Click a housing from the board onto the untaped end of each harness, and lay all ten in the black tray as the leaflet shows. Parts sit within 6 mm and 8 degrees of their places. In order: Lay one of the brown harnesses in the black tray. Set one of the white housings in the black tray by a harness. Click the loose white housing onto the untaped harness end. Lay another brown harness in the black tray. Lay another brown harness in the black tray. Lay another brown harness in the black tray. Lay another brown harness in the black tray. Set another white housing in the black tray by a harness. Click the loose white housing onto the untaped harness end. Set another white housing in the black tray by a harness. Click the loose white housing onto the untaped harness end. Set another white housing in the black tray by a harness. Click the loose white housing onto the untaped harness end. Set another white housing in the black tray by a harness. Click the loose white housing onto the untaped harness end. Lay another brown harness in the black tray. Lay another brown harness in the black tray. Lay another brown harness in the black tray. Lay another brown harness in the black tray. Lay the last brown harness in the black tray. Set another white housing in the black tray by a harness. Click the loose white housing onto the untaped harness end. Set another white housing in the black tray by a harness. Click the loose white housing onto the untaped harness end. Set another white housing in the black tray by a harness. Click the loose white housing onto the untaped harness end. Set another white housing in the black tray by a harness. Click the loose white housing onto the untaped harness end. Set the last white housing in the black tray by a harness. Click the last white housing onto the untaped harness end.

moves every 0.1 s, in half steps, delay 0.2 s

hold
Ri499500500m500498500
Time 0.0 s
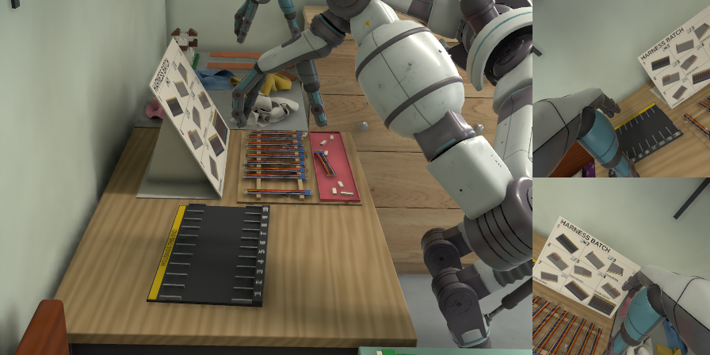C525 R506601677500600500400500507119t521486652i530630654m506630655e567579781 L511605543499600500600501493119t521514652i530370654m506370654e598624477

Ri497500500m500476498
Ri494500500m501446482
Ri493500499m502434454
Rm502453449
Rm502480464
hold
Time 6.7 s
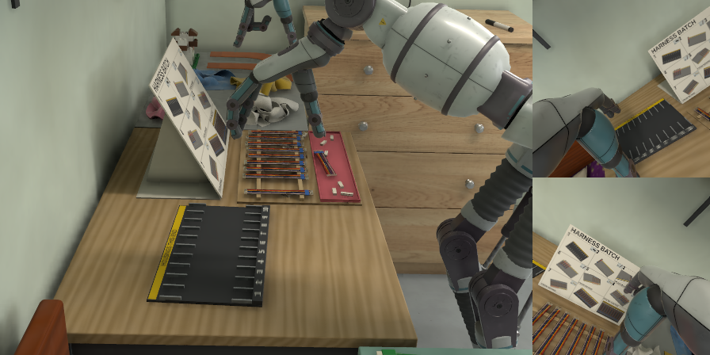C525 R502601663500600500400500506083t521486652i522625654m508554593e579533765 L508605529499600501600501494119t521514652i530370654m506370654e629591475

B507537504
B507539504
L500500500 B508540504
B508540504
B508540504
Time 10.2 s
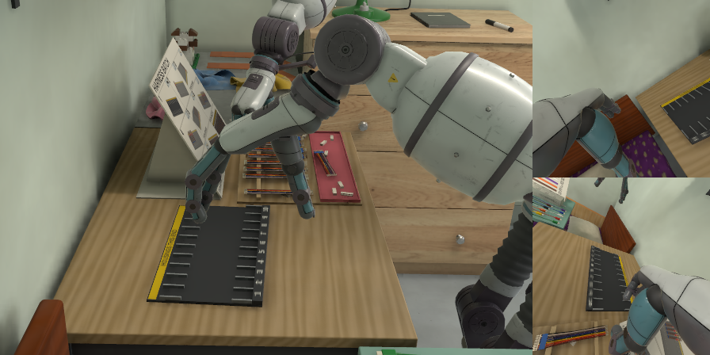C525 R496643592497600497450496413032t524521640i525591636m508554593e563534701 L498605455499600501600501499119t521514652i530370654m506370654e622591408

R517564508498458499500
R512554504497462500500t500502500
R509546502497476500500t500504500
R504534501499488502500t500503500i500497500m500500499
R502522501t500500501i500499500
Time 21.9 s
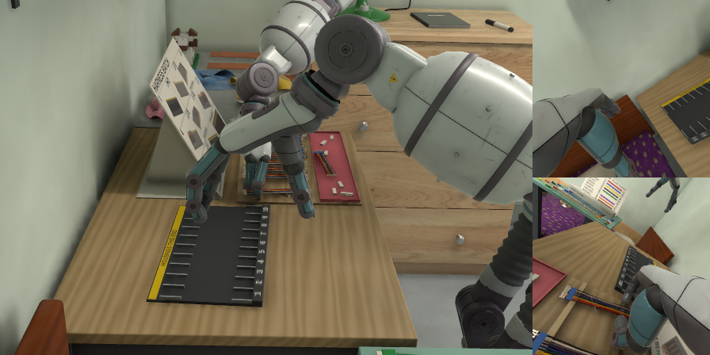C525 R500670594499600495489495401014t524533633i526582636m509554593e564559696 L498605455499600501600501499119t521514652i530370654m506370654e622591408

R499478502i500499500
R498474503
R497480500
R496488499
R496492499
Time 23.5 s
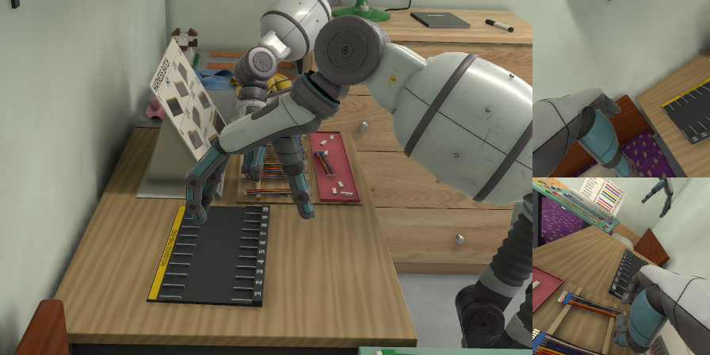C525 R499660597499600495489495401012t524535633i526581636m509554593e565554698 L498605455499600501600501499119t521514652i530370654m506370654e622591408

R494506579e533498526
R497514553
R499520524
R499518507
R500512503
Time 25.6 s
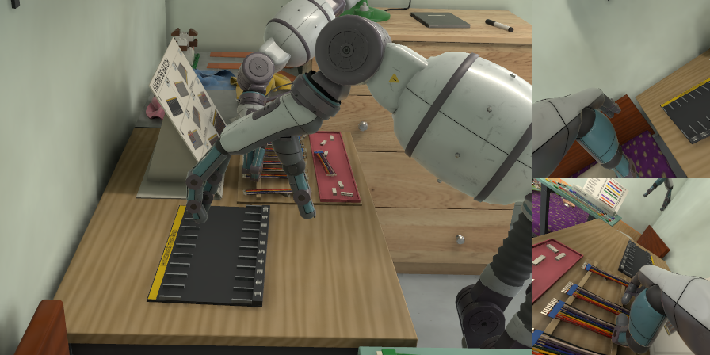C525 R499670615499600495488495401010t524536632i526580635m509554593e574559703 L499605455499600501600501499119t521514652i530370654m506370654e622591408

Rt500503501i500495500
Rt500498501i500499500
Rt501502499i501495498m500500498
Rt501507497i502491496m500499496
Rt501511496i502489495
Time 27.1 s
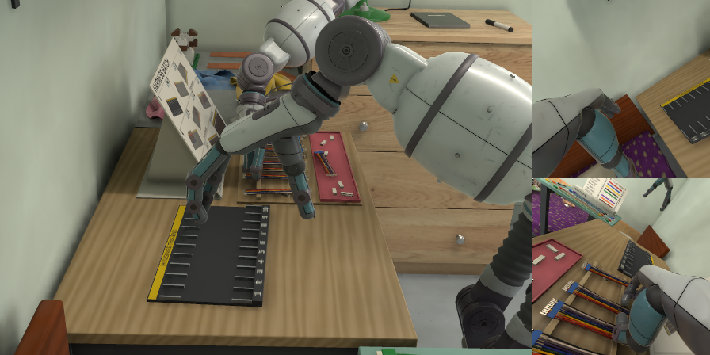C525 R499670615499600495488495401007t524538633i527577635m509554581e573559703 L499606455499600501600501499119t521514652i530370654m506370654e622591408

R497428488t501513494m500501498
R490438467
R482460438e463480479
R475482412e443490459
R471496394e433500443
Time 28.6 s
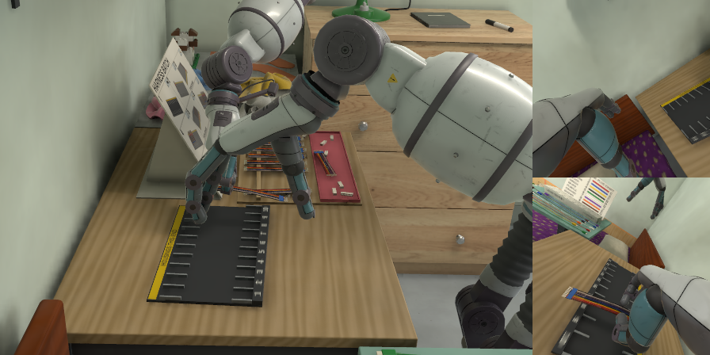C525 R483652558500600495487495401008t524538633i527576635m509556578e542552671 L498605455499600501600501499119t521514652i530370654m506370654e622591408

R471500394e464506406
R471500394
R471500394
R472502392502502501500e476512398
R471500391e478508394
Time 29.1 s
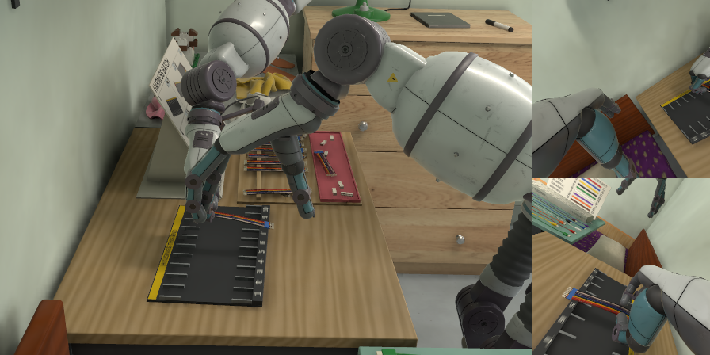C525 R476652530500600494487495401008t524538633i527577636m509556578e532554647 L498605455499600501600501499119t521514652i530370654m506370654e622591408

R471502394e487512393
R473510401e495520395
R479516423e502522413
R488526457499502502500e506524446
R493526487
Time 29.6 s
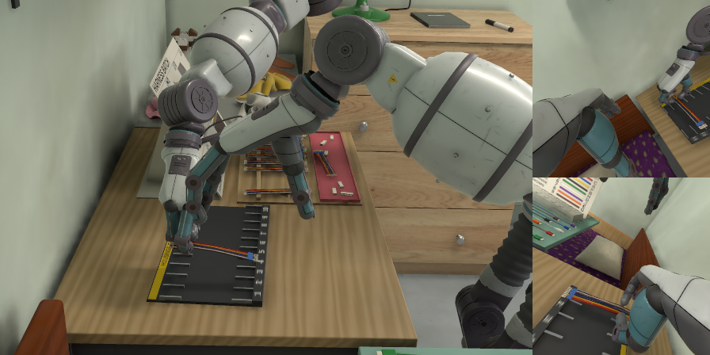C525 R468652503500600495486495401008t524538633i527577636m509556578e528559619 L498605455499600501600501499119t521514652i530370654m506370654e622591408

R497520498
R500510497
R501506498
R500504500
hold
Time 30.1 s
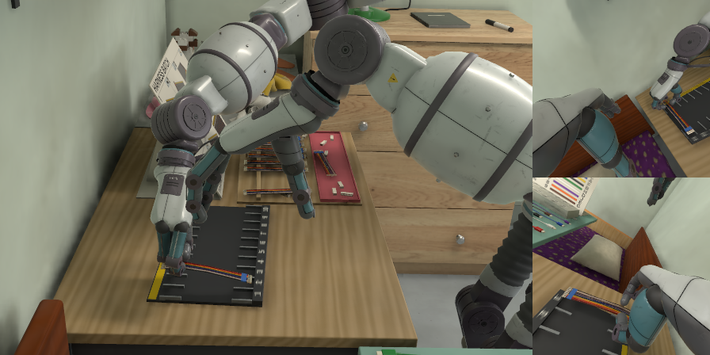C525 R467657497500600495485495401008t524538633i527577636m509556578e529563610 L498605456499600501600501499119t521514652i530370654m506370654e622591408

hold
hold
R499516504
R498534506
R498546506
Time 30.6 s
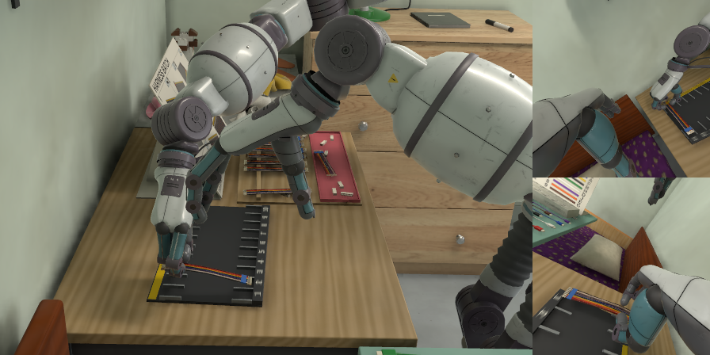C525 R467658497500600495485495401008t524538633i527577636m509556578e529563610 L498605455499600501600501499119t521514652i530370654m506370654e622591408

R498544503
R499538502e508520486
R501532498e507516488
R501520498e505510491
R500512500t501510495i501491496e504506495
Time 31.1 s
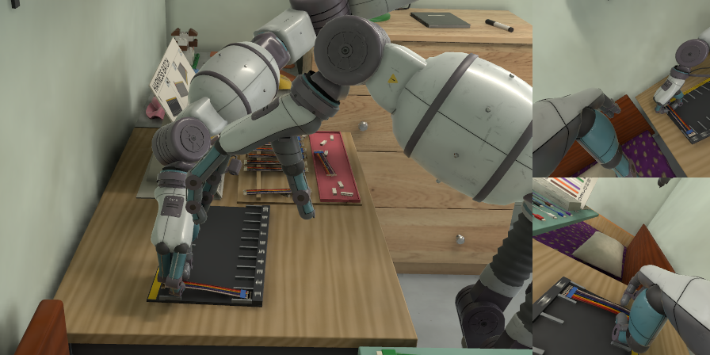C525 R466668498500600495485495401008t524538633i527577636m509556578e532571607 L498605455499600501600501499119t521514652i530370654m506370654e622591408

Rt500503499i500497499e501502498
Rt500499500i500501500
R500502500
Rt500498500
Ri500502500
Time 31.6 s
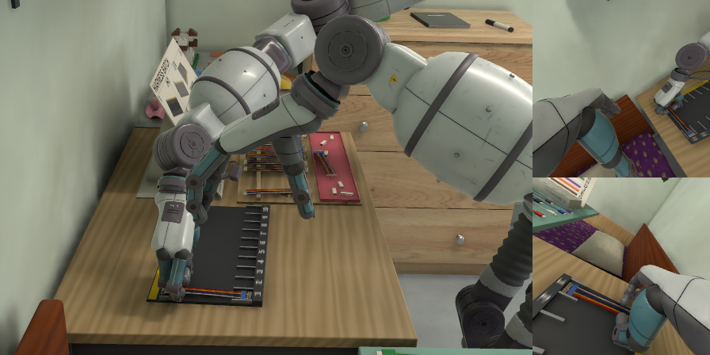C525 R466670498500600495485495401008t524538633i527577636m509556578e533572606 L498605455499600501600501499119t521514652i530370654m506370654e622591408

Rt500496501i500503500
hold
Rt501496501
hold
hold
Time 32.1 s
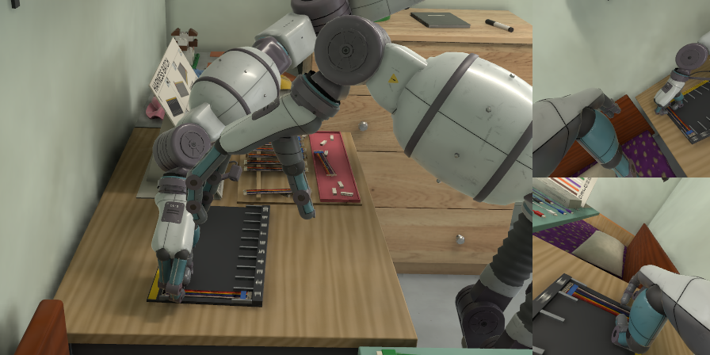C525 R466670498500600495485495401013t524535633i527580636m509556578e533572606 L498605455499600501600501499119t521514652i530370654m506370654e622591408

Rt500498501
hold
R500500500t500501500i499500499m500499515
R500490500i500498499m500499514
R500476500t500503499i500497498m500500508
R502456501t500501499i500499499m500500502
R508448509t500499500i499503500m500500501
R526458538500498500500t500497501i499505501m500500502e486456567
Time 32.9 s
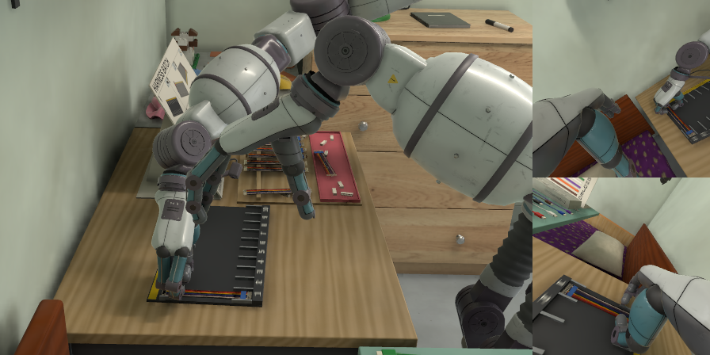C525 R466668498499600495485495401011t525535633i527579635m509554591e532571607 L498605455499600501600501499119t521514652i530370654m506370654e622591408

R546478568500496500500e491460597
R559494587m500500501e500470611
R564498590498496499500e508478610
R566500592500494497500i500501500e515480605
R564500590500494497500e520482599
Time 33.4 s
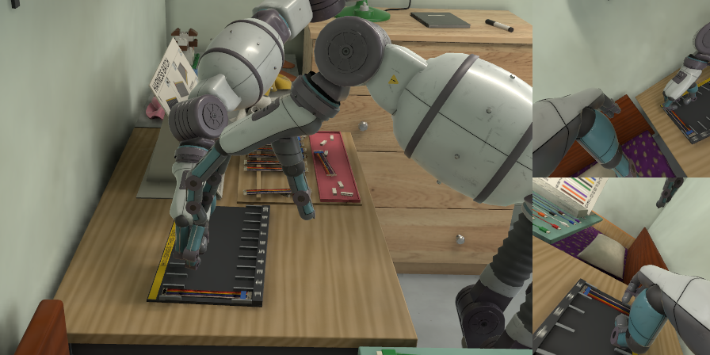C525 R474660509498600495487495401015t525533633i526583635m509554593e529561626 L498606455499600501600501499119t521514652i530370654m506370654e622591408

R564502590500494497500e524484597
R564500590500494497500
R566502592
R564502590501494498500e535486588
R564500590501494498500e538484585
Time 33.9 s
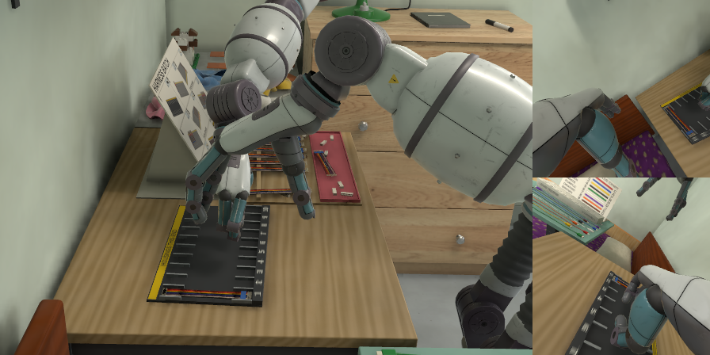C525 R491660532499600494491494401015t525533633i526584635m509554593e534555652 L498605455499600501600501499119t521514652i530370654m506370654e622591408

R564502590501494498500e543488584
R564502590500494497500e548492585
R564502590500494497500
R564502590
R564502590501496498500e561492578
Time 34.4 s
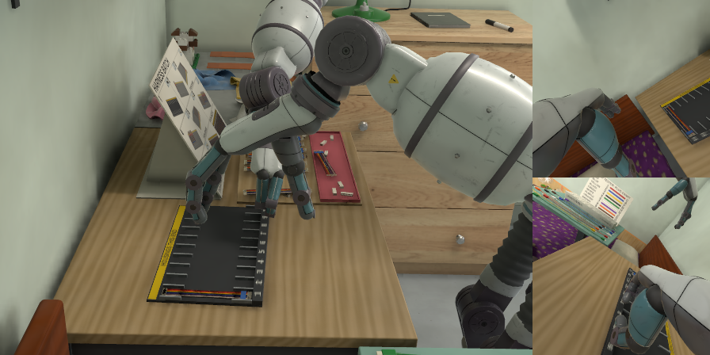C525 R507660556499600494496494400015t525533633i526584635m509554593e544551675 L498605455499600501600501499119t521514652i530370654m506370654e622591408

R564502590501494498500e564490575
R564502590501494498500e568490573
R564504590501494498500e573494572
R563500592501494498500e578492569
R563500592e581490565
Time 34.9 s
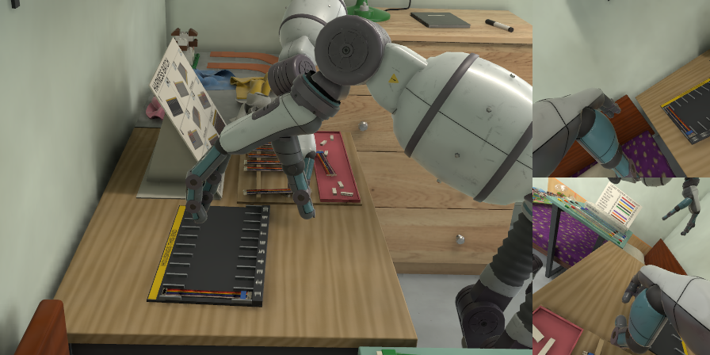C525 R524660579499600494500494400015t525533633i526584635m509554593e561548696 L498605455499600501600501499119t521514652i530370654m506370654e622591408

R563500589500496497500e583490562
R562506586500494497500e582492554
R554506577501494498500
R535514553
R519526525
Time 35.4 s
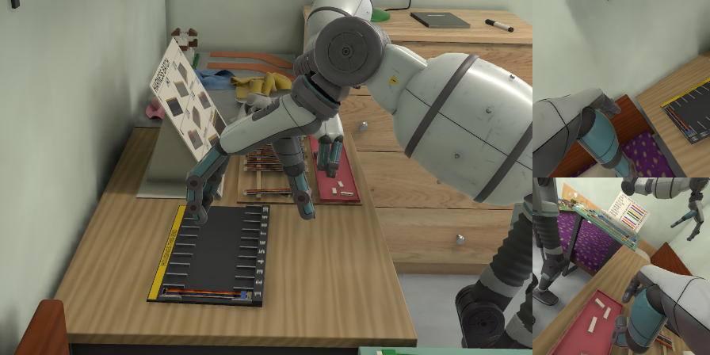C525 R540660602500600494504494400015t525533633i526584635m509554593e582546713 L499606456499600501600501499119t521514652i530370654m506370654e622591408

R504522508
R499512504
R500506503
R502504501
hold
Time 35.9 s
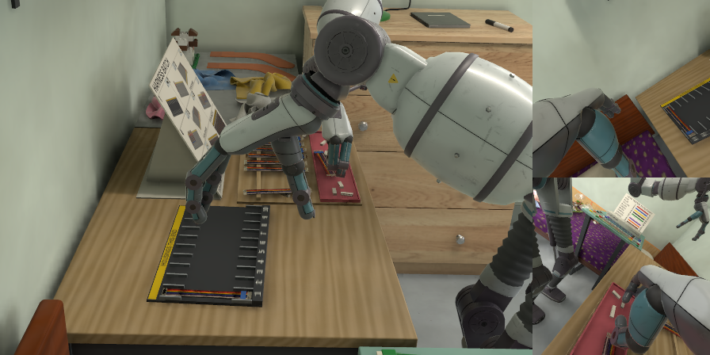C525 R545664610500600495506495400015t525533633i526584635m509554593e589547716 L498605455499600501600501499119t521514652i530370654m506370654e622591408

hold
R500500500
hold
R503502500
R511512496
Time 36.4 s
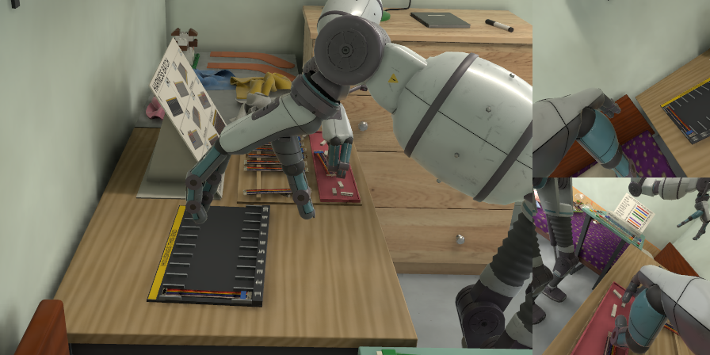C525 R545665610500600495506495400015t525533633i526584635m509554593e589547716 L498605455499600501600501499119t521514652i530370654m506370654e622591408

R519522492500498500500
R516528492
R505528496
R500522500
R500512500
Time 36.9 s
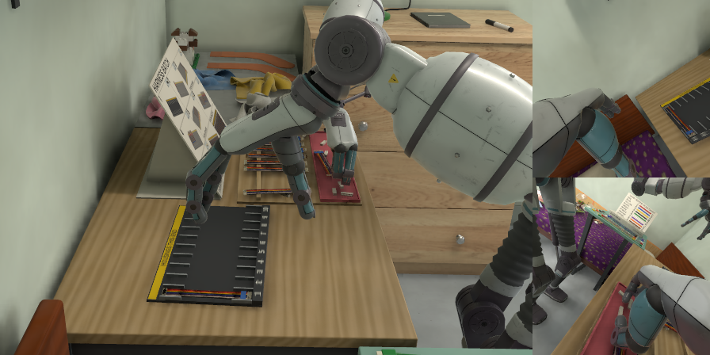C525 R548670609500600495507495400015t525533633i526584635m509554593e588550715 L498605455499600501600501499119t521514652i530370654m506370654e622591408

hold
hold
Rt500502500i500499500
Rt500505500i501495500
hold
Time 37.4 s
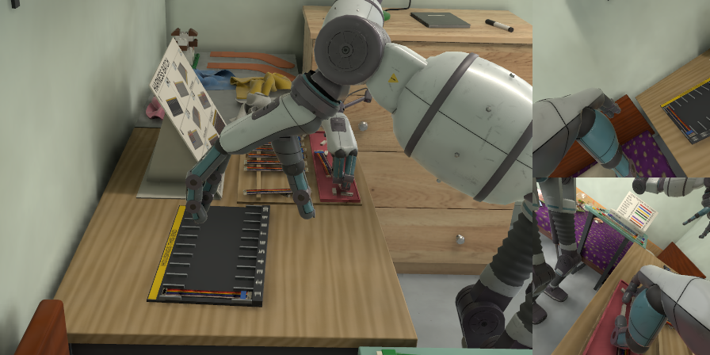C525 R548672609500600495507495400015t525533633i526584635m509554593e588551715 L498605455499600501600501499119t521514652i530370654m506370654e622591408

Ri500495500
Rt500499500i500499500
Rt500498499i500498499m500500499
Rt500500499i501497499m500500496
Rt500502499i501496499
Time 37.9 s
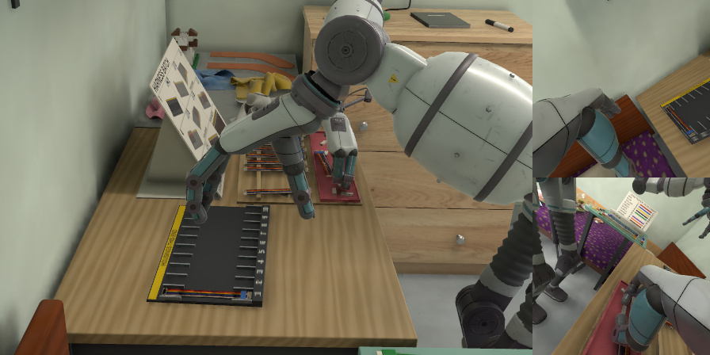C525 R548671609500600495507495400010t525537633i526579635m509554593e588551715 L498605455499600501600501499119t521514652i530370654m506370654e622591408

Rm500500496
Rt500503499i500497499m500500496
Rm500500496
R500498500m500500496
R500480500m500500496e501486506
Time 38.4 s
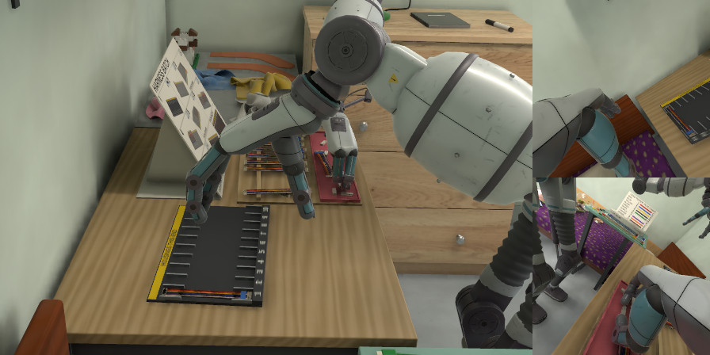C525 R548672609500600495507495400010t524536633i526578635m509554586e588551715 L498605455499600501600501499119t521514652i530370654m506370654e622591408

R497458498e504474508
R487446487e496472505
R475446470500502500500
R456468446500504497500
R435486424
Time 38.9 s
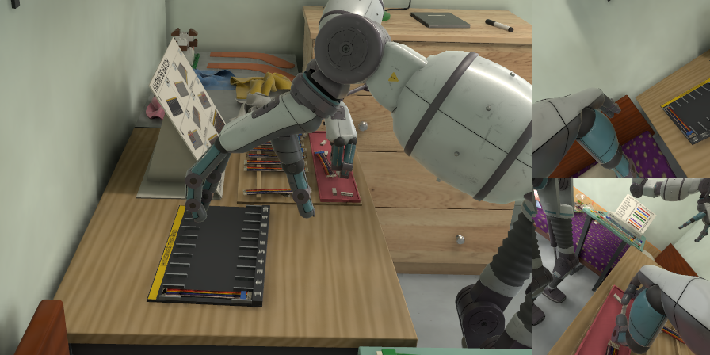C525 R547663607500600495506495400010t524536633i526578635m509554582e588546716 L498605455499600501600501499119t521514652i530370654m506370654e622591408

R425500414500504500500e409512437
R425502414500506500500e410508433
R427498415e417508431
R429500415499504502500e423512430
R428498414500506503500
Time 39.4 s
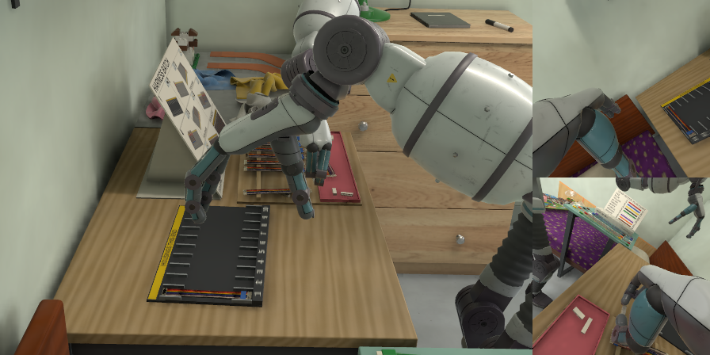C525 R530660587501600495502495400010t524536633i526578635m509554582e570547704 L498605455499600501600501499119t521514652i530370654m506370654e622591408

R427502415
R425500414499504502500
R427500415499506502500e443512420
R429500415e444508419
R427498415500504503500e448510417
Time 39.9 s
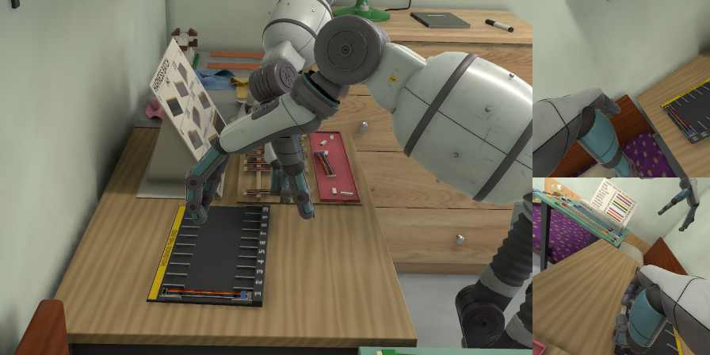C525 R511660565501600495499495400010t524536633i526578635m509554582e551552684 L498605455499600501600501499119t521514652i530370654m506370654e622591408

R429504415499506502500e454518416
R427500415e459516413
R427500415500504503500
R427502415500506503500
R429504415
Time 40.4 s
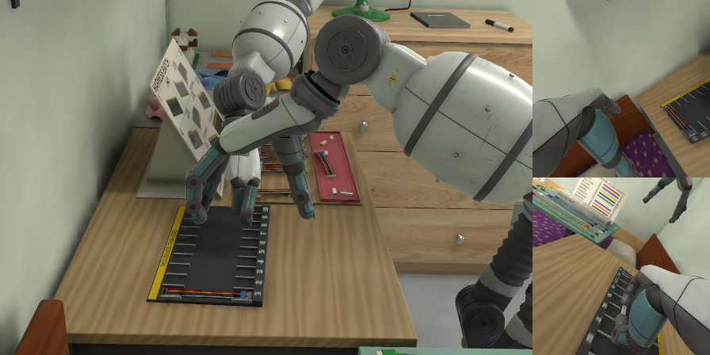C525 R492660542501600495495495400010t524536633i526578635m509554582e538555662 L498605455499600501600501499119t521514652i530370654m506370654e622591408

R427502415500506503500e474520404
R427500415500506503500e477516396
R427500415e482518392
R427500415500504503500e489522387
R427504415500506503500e495524379
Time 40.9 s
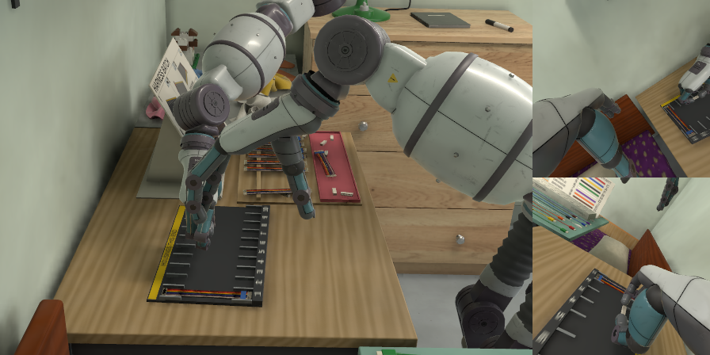C525 R473660520501600495490495401010t524536633i526578635m509554582e531561637 L498605455499600501600501499119t521514652i530370654m506370654e622591408

R429510419500506503500e504526371
R436518430500504503500e513528369
R460528454e519534404
R482532481500502503500e519534446
R494526498
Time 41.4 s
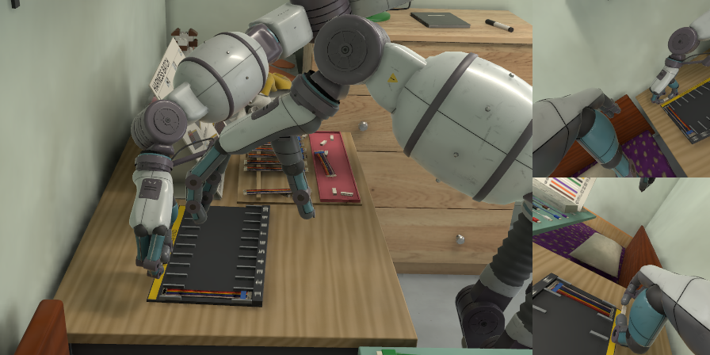C525 R456662499501600495487495401010t524536633i526578635m509554582e531568604 L498605455499600501600501499119t521514652i530370654m506370654e622591408

R496516502
hold
R498508499
hold
hold
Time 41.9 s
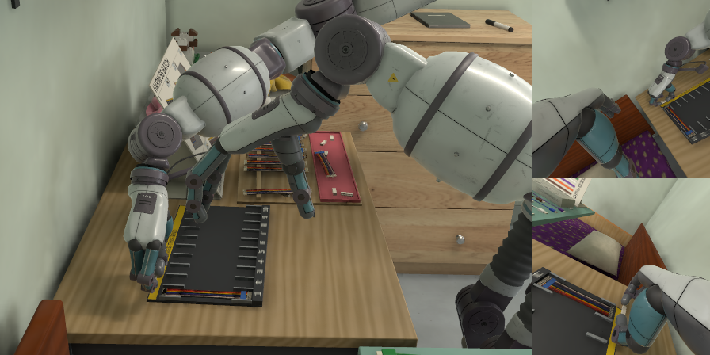C525 R455667498500600494486495401010t524536633i526578635m509554582e535574595 L498605456499600501600501499119t521514652i530370654m506370654e622591408

hold
hold
R497510500500496500500
R497520500500494500500
R500526497
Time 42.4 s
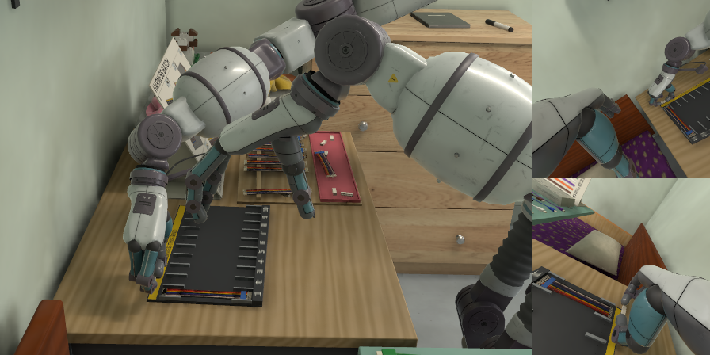C525 R454667498500600495487495401010t524536633i526578635m509554582e535574594 L498605456499600501600501499119t521514652i530370654m506370654e622591408

R500520497
R500512500
R499506502
R500502500
hold
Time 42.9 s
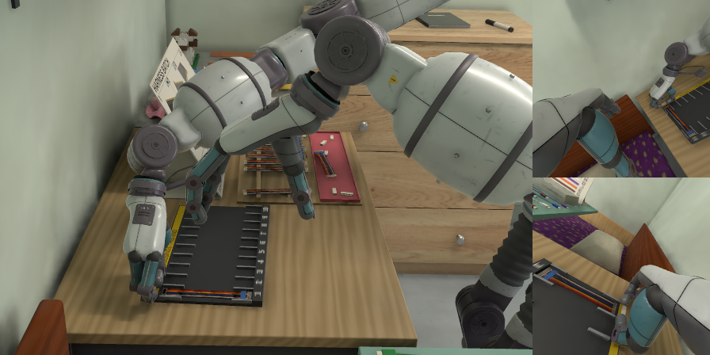C525 R454672498500600495489495401010t524536633i526578635m509554582e537577588 L498605455499600501600501499119t521514652i530370654m506370654e622591408

hold
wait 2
R500500497m500501499
Rt500501500i500499500m500501500
Rt500499500i500501500m500499500
Rm500499501
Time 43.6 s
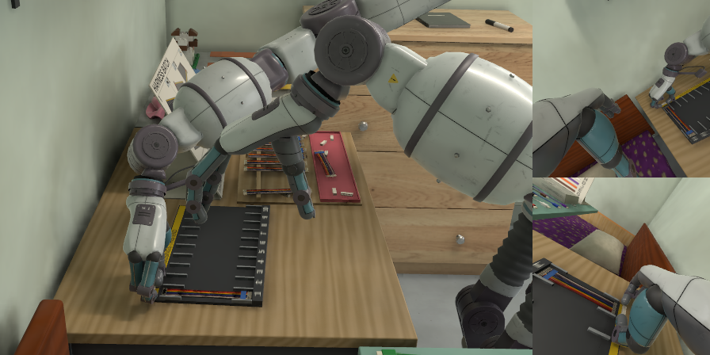C525 R454672498500600495489495401010t524536633i526578635m509555582e537577588 L498605455499600501600501499119t521514652i530370654m506370654e622591408

Rt500498500i500502500
Rt500498500i499504500m500500503
Rt500499500m500500507
Rm500500508
Rm500500506
Rm500500504
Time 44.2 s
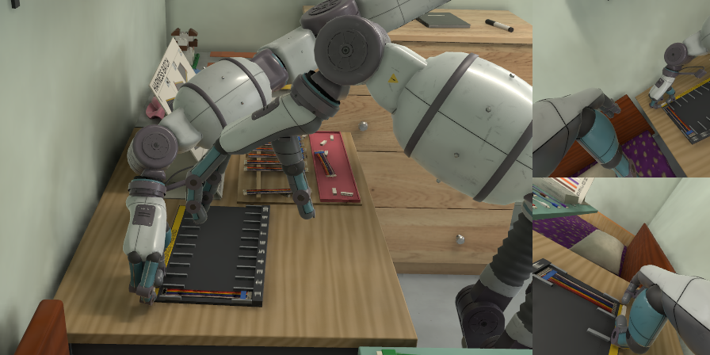C525 R454672497500600495489495401014t524533633i526582635m509554585e537577587 L498605455499600501600501499119t521514652i530370654m506370654e622591408

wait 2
Rt500499500i500501500m500501501
hold
R499500502i500501500
R498500503
R496500505500502500500
R495500504
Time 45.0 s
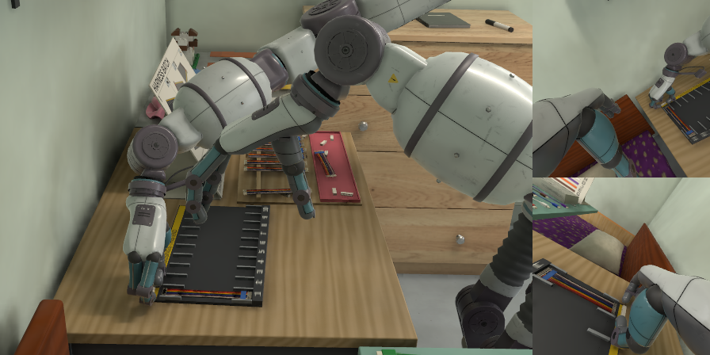C525 R454672498500600495489495401016t524533633i526584635m509555593e537577587 L498605455499600501600501499119t521514652i530370654m506370654e622591408

R495500504500502500500
R496500502500502500500
R496500505
R496500505500502500500
R496498502
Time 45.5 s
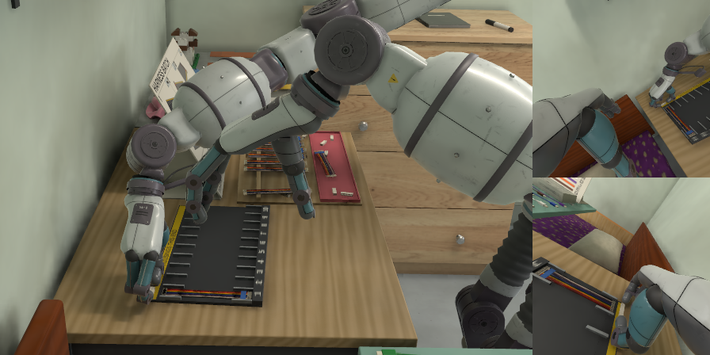C525 R453672498500600495488495401016t524533633i526584635m509555593e537577587 L498605455499600501600501499119t521514652i530370654m506370654e622591408

R497500500500502500500
hold
hold
hold
hold
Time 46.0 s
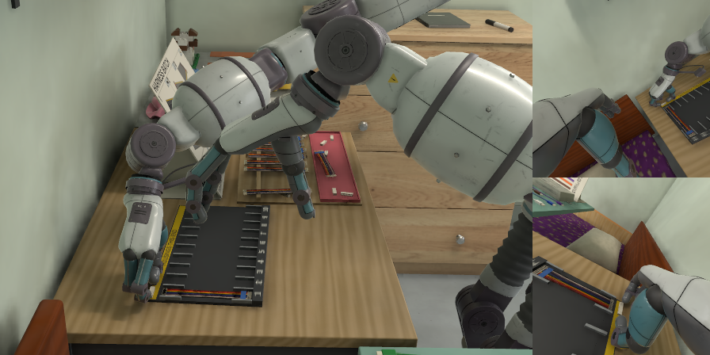C525 R452672499500600495486495401016t524533633i526584635m509555593e537577587 L498605455499600501600501499119t521514652i530370654m506370654e622591408

R500500503
hold
hold
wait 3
R500500497
R501500496
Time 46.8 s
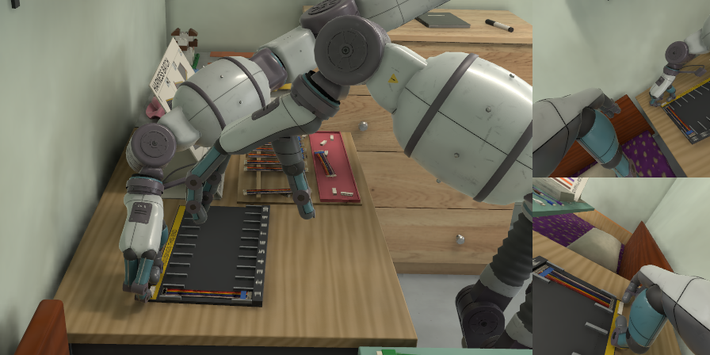C525 R452672499500600495486495401016t524533633i526584635m509555593e537577588 L498605455499600501600501499119t521514652i530370654m506370654e622591408

R501500496
hold
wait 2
Lt506497501i500497499m500499500
Lt542471502i502484493m500490499
Lt570435487i505467481m500473494
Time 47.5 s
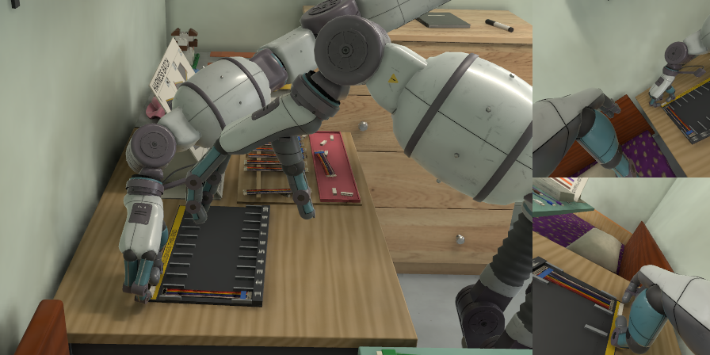C525 R452672499500600495486495401016t524533633i526584635m509555593e537577587 L498605455499600501600501499119t521514652i530370654m506370654e622591408

Lt565403462i507459470m500455482
Lt519394443i505472477m501460479
Lt483422454m501472480
Li501494493m500486488
Lt487489495i501498498m500495496
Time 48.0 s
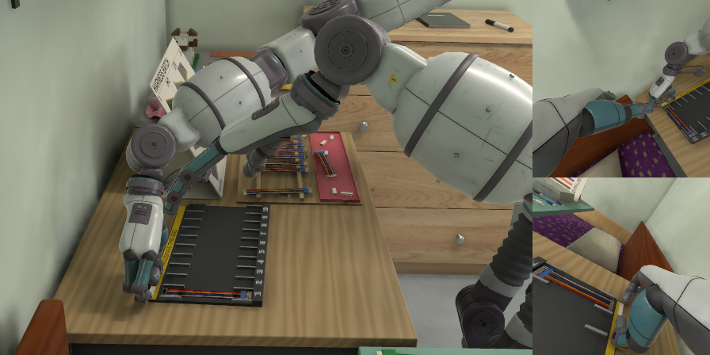C525 R452672499500600495486495401016t524533633i526584635m509555593e537577587 L498605455499600501600501499067t602416618i536331629m506325639e622591408

Lt494503506i502502502m500530521
Lt490513516i503516513m500599522
Lt480520519i504523517m501630474
Lt473521514i502524515m501596429
Lt478516510i501517508
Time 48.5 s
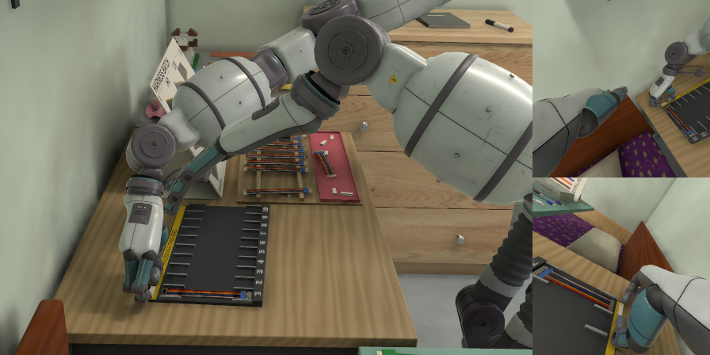C525 R452672499500600495486495401016t524533633i526584635m509555593e537577587 L498605455499600501600501499017t574381603i538335633m506354653e622591408

Lt488509502i500508502
Lt496503500i500505501m500500492
Lt499502500i500500498
L502510507t500501500
L507528518
